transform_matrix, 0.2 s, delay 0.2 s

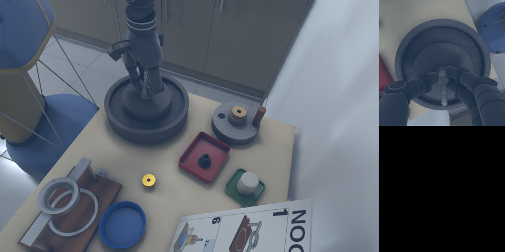R 609 -395 106, -1 0 -100, -57 82 0, 11, tips 0 -18 176, 15 16 178, -15 16 178. Camera 679 -870 577, 7 60 -80, 100 -2 8
matrix: -0.821 -0.571 -0.007 0.609 -0.571 0.821 0.000 -0.395 0.006 0.004 -1.000 0.106; gripper: 0.011; thumb: 0.000 -0.018 0.176; index: 0.015 0.016 0.178; middle: -0.015 0.016 0.178

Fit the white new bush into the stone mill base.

matrix: -0.820 -0.572 -0.006 0.610 -0.572 0.820 0.000 -0.395 0.005 0.003 -1.000 0.105; gripper: 0.008; thumb: 0.000 -0.017 0.176; index: 0.015 0.015 0.178; middle: -0.015 0.015 0.178
